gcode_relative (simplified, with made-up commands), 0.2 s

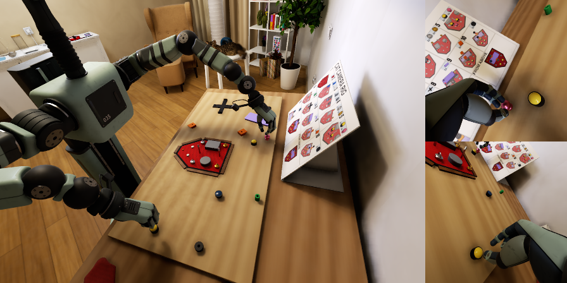R 430 -292 67, -1 0 -100, 94 34 -1, 5, tips 12 27 104, 13 52 105, 6 36 62, -8 34 55. L 681 188 56, 0 0 -100, -94 35 0, 10, tips 12 -28 105, 20 -50 105, 6 -51 105, -8 -34 55. Base. Camera 743 -467 590, -32 68 -66, 94 32 -11

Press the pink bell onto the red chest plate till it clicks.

T1 G91 G1 X0.0 Y0.0 Z0.0 A0.0 B0.0 C0.0 S5.3
T2 G91 G1 X5.1 Y-1.1 Z6.0 A0.0 B0.0 C0.0 S13.7
T2 M100 (thumb) 0.1 2.9 0.0
T2 M100 (index) 0.6 -4.3 -0.5
T2 M100 (middle) 0.0 -2.9 0.0
